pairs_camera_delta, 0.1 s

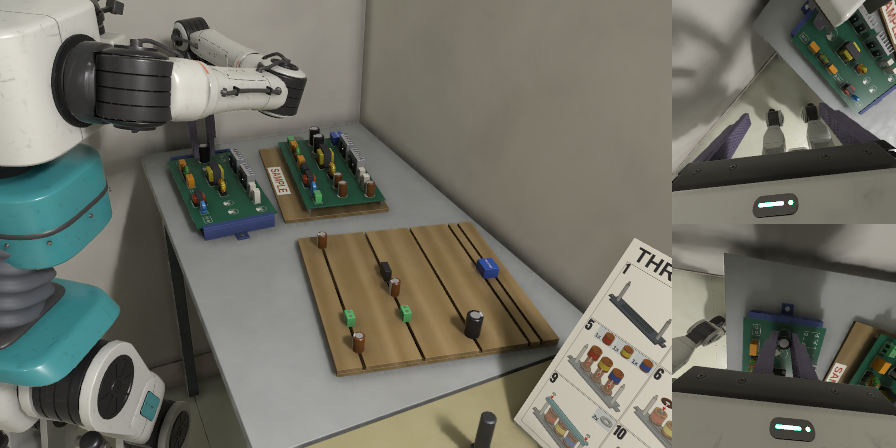R -297 -165 1340, -3 83 55, 91 -20 36, 23. L -449 -199 1149, -3 84 54, 97 15 -17, 128. Base. Camera 643, 3 -84 -54

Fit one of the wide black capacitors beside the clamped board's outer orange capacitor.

R: position x=+0 y=+12 z=+5 rotation rx=-0.8 ry=+0.0 rz=-0.1 grip=-23 | L: position x=+1 y=-1 z=+2 rotation rx=-0.2 ry=+0.0 rz=+0.0 | base forward=+0 left=+0 turn_left=+0.0
